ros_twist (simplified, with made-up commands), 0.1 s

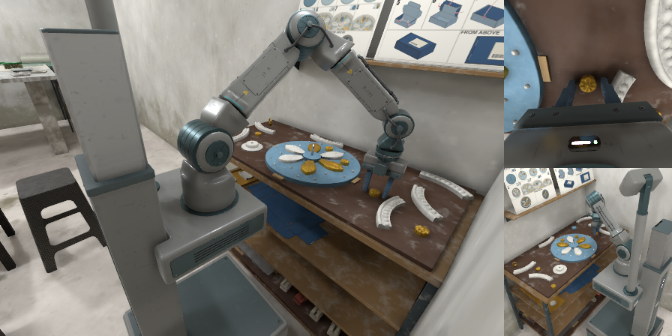R 516 -261 30, 0 0 -100, 17 -98 0, 48. Base. Camera -199 -502 458, 55 68 -49, 78 -62 2

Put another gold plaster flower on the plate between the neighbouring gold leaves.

twist: {linear: {x: 0.000, y: 0.000, z: 0.000}, angular: {x: 0.00, y: 0.00, z: 0.00}}
gripper: {position: 0.025}
cmd_vel: {linear: {x: 0.000, y: 0.000}, angular: {z: 0.00}}
